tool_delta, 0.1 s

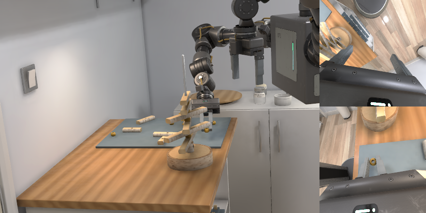R 138 554 1826, -7 71 -70, -100 0 10, 20. L 238 289 1434, 0 100 0, 42 0 -91, 110. Base. Camera 611, -2 24 97, 100 8 0

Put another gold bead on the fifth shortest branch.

R544507477501500499480 L500500500 B500500500
